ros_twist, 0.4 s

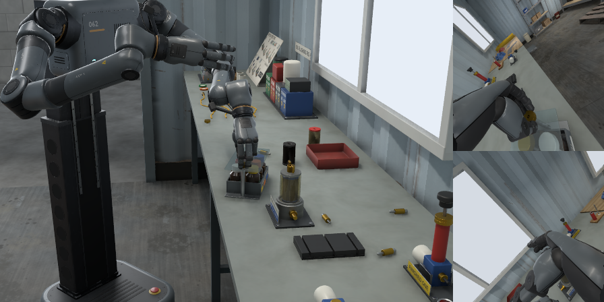R 613 -65 474, -8 97 -22, 100 7 -7, 96, tips 17 -13 122, 29 106 123, 6 107 125, -18 107 121. L 605 82 117, 0 1 -100, -78 63 0, 19, tips 16 -28 123, 25 -63 125, 6 -64 124, -13 -41 58. Base. Camera 1547 -1156 692, -59 73 -33, 78 63 0

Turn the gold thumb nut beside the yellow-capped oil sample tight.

right_twist: {linear: {x: 0.000, y: 0.000, z: 0.000}, angular: {x: 0.00, y: 0.00, z: 0.00}}
right_gripper: {position: 0.096}
right_thumb: {thumb_x: 0.000, thumb_y: 0.000, thumb_z: 0.000}
right_index: {index_x: 0.000, index_y: 0.000, index_z: 0.000}
right_middle: {middle_x: 0.000, middle_y: 0.000, middle_z: 0.000}
right_ring: {ring_x: 0.000, ring_y: 0.000, ring_z: 0.000}
left_twist: {linear: {x: -0.001, y: 0.004, z: -0.003}, angular: {x: 0.00, y: 0.02, z: -1.70}}
left_gripper: {position: 0.004}
left_thumb: {thumb_x: 0.000, thumb_y: 0.000, thumb_z: 0.000}
left_index: {index_x: 0.000, index_y: 0.000, index_z: 0.000}
left_middle: {middle_x: 0.000, middle_y: 0.000, middle_z: 0.000}
left_ring: {ring_x: 0.000, ring_y: 0.000, ring_z: 0.000}
cmd_vel: {linear: {x: 0.000, y: 0.000}, angular: {z: 0.000}}
